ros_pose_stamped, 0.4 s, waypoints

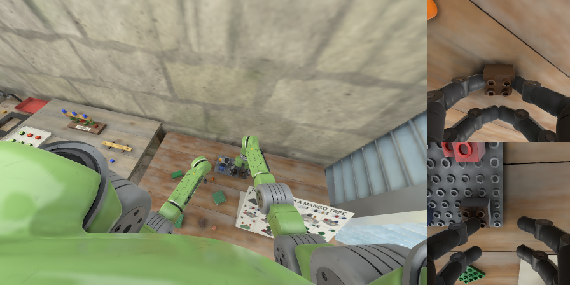R 430 -53 44, -31 5 -95, -3 -100 -4, 40, tips 19 -27 146, 18 29 147, -18 28 147, -18 -29 146. L 408 190 26, 29 20 -94, -57 82 0, 25, tips 18 20 146, 18 -21 146, -18 -5 141, -18 5 141. Base. Camera 91 17 894, 52 14 -84, 25 -97 0
right_pose: {position: {x: 0.4304, y: -0.0529, z: 0.0443}, orientation: {x: -0.987, y: 0.012, z: 0.158, w: 0.024}}
right_gripper: {position: 0.0396}
right_thumb: {thumb_x: 0.0190, thumb_y: -0.0270, thumb_z: 0.1455}
right_index: {index_x: 0.0184, index_y: 0.0287, index_z: 0.1467}
right_middle: {middle_x: -0.0184, middle_y: 0.0284, middle_z: 0.1466}
right_ring: {ring_x: -0.0184, ring_y: -0.0287, ring_z: 0.1464}
left_pose: {position: {x: 0.4076, y: 0.1904, z: 0.0264}, orientation: {x: -0.293, y: 0.940, z: 0.052, w: 0.169}}
left_gripper: {position: 0.0248}
left_thumb: {thumb_x: 0.0179, thumb_y: 0.0198, thumb_z: 0.1457}
left_index: {index_x: 0.0184, index_y: -0.0210, index_z: 0.1459}
left_middle: {middle_x: -0.0184, middle_y: -0.0051, middle_z: 0.1406}
left_ring: {ring_x: -0.0184, ring_y: 0.0050, ring_z: 0.1407}
base: {forward: 0.0000, left: 0.0000, turn_left: 0.000}

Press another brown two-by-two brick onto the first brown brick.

right_pose: {position: {x: 0.4354, y: -0.0538, z: 0.0619}, orientation: {x: -0.985, y: 0.012, z: 0.171, w: 0.006}}
right_gripper: {position: 0.0701}
right_thumb: {thumb_x: 0.0226, thumb_y: -0.0508, thumb_z: 0.1481}
right_index: {index_x: 0.0184, index_y: 0.0348, index_z: 0.1467}
right_middle: {middle_x: -0.0184, middle_y: 0.0352, middle_z: 0.1465}
right_ring: {ring_x: -0.0184, ring_y: -0.0352, ring_z: 0.1464}
left_pose: {position: {x: 0.4118, y: 0.1906, z: 0.0240}, orientation: {x: -0.289, y: 0.941, z: 0.052, w: 0.167}}
left_gripper: {position: 0.0104}
left_thumb: {thumb_x: 0.0180, thumb_y: -0.0079, thumb_z: 0.1329}
left_index: {index_x: 0.0184, index_y: 0.0184, index_z: 0.1253}
left_middle: {middle_x: -0.0184, middle_y: 0.0155, middle_z: 0.1279}
left_ring: {ring_x: -0.0184, ring_y: -0.0156, ring_z: 0.1279}
base: {forward: 0.0001, left: 0.0001, turn_left: 0.000}
